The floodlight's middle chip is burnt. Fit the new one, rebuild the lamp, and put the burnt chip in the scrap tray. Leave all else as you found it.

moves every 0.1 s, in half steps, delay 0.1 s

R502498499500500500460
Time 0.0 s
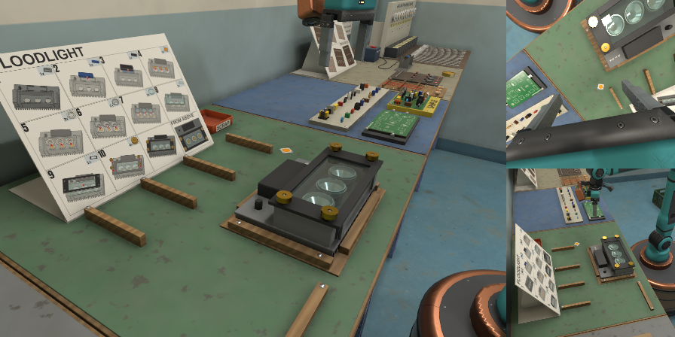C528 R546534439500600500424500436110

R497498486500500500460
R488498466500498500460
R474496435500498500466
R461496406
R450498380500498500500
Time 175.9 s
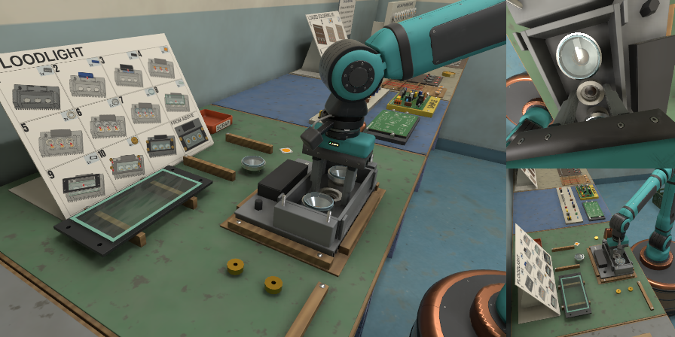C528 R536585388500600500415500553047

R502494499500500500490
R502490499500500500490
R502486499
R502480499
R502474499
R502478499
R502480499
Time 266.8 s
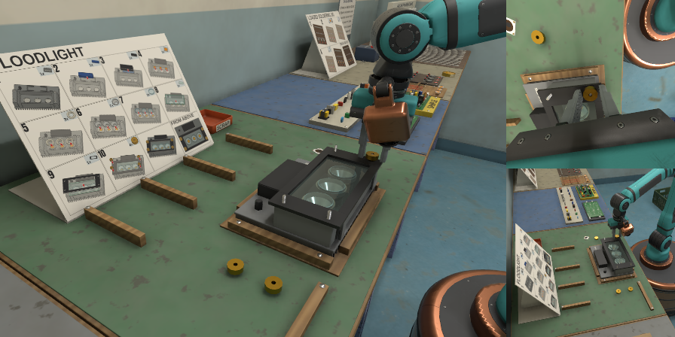C528 R560574408500600500590500456032

hold
R502498499500506500468
R502498499500518500500
R502498499500554500500
R502498499500594500500
R502498499500622500500
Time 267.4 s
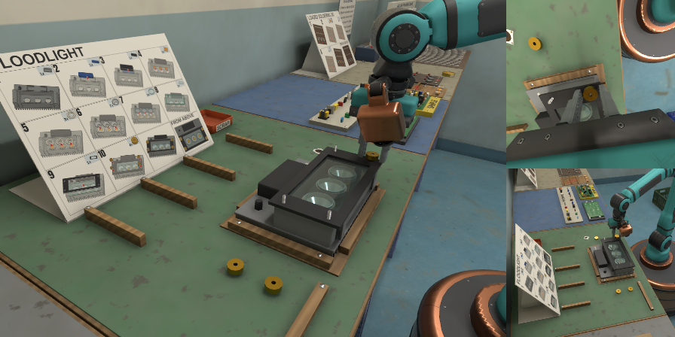C528 R560574408500600500581500441032

R502498499500634500500
R502498499500638500500
R502498499500640500500
R502498499500640500500
R502498499500640500500
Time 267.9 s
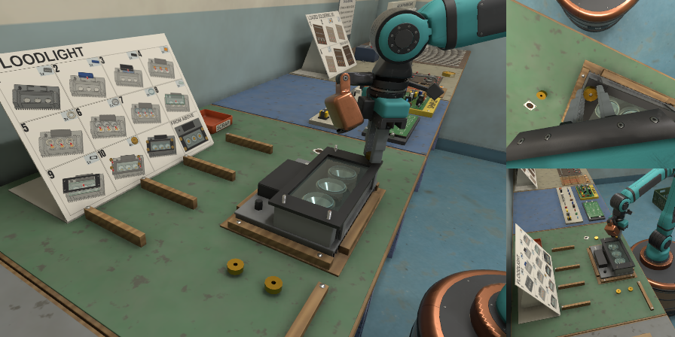C528 R560574408500600500497500400024

R502498499500638500500
R502498499500638500500
R502498499500640500500
R502498499502640499500
R502498499502640499500
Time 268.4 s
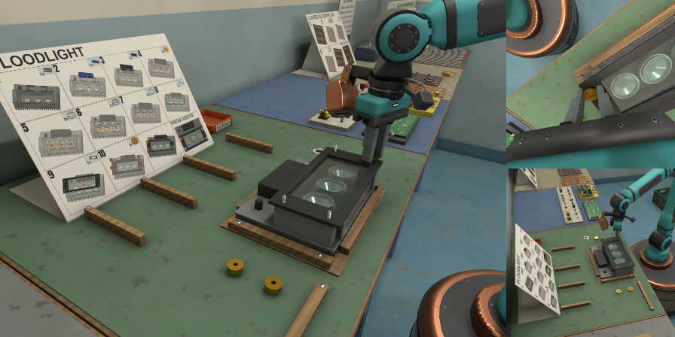C528 R560574408500600499414500449024

R502498499502640499500
R502498499500640500500
R502498499500640500500
R502498499500640500500
R502498499500632500500
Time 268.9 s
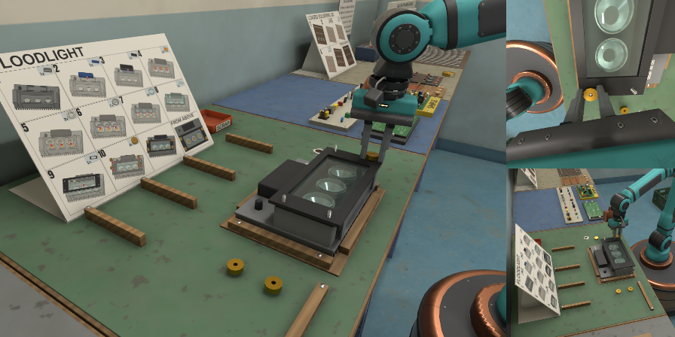C528 R560574408500600500411500545024

R502498499500594500500
R502498499500552500500
hold
hold
hold
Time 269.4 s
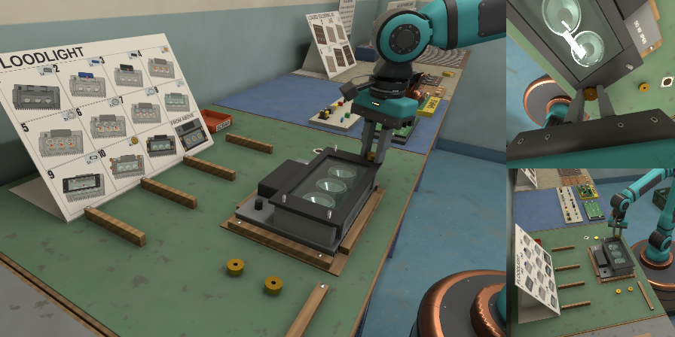C528 R560574408500600500445500583024

hold
R502498499500500500521
hold
hold
R503496501
R503492501
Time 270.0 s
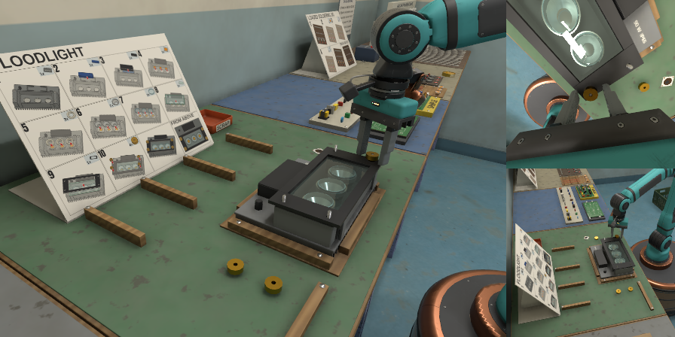C528 R560574408500600500445500583045

R502486499
R502478499
R502470499
R491462488500480500500
R470456470500442500500
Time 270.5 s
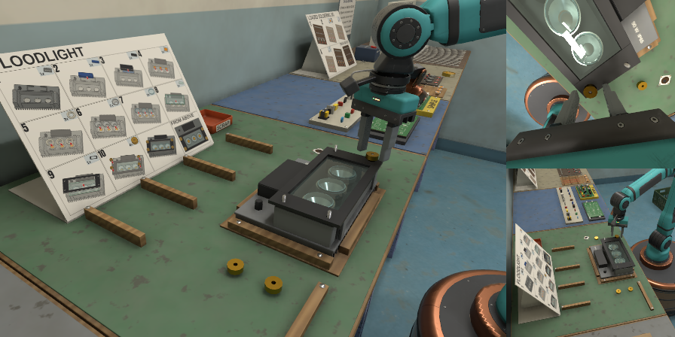C528 R560571408500600500445500583045

R440458445500408500500
R412466421500388500500
R392478403500380500500
R383488394500378500500
R379494391498378501500
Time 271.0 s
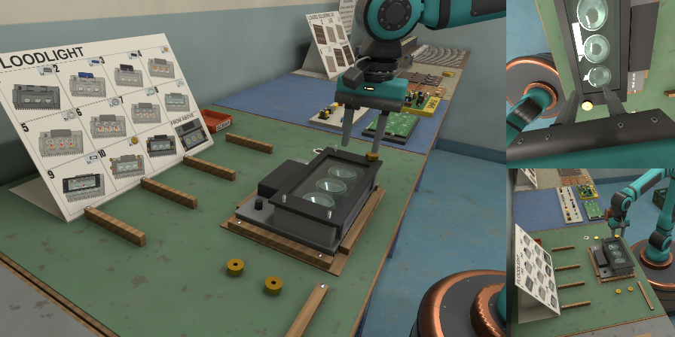C528 R547564397500600500407500538045

R377498389498378501500
R377498389498378501500
R377498389499378503500
R379502389499380503500
R379508391499380503500
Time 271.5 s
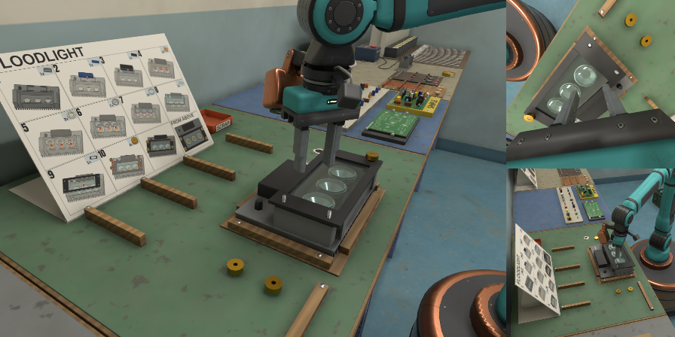C528 R522563374501600501412501452045

R386518397498378501500
R397530410498378501500
R418542426498378501500
R440552445498378501500
R462554465498392501500
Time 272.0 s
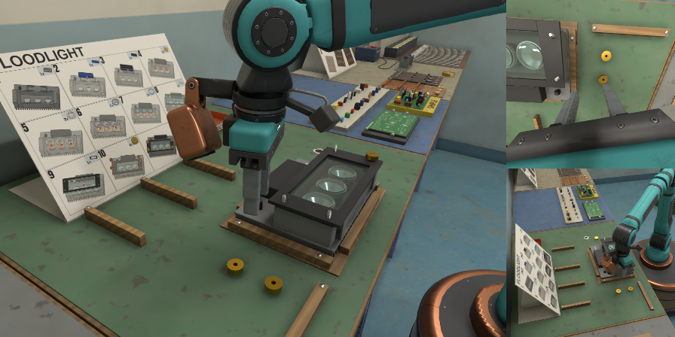C528 R499568353501600501481501402045

R480548480498414501500
R492534490498444501500
R499518496499470503500
hold
hold
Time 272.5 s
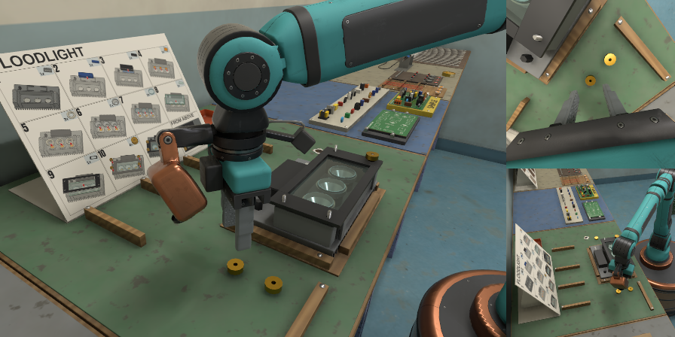C528 R494578348500600500539500408045

hold
R503498501500500500500
R503500501500502500500
R503518501500514500500
R502540499500526500500
R502560499500524500500
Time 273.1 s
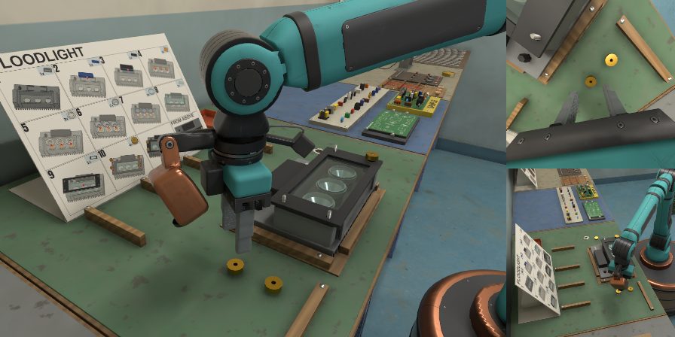C528 R494581348500600500534500406045

R502568499500516500500
R504562499
R504548499
R504528499
hold
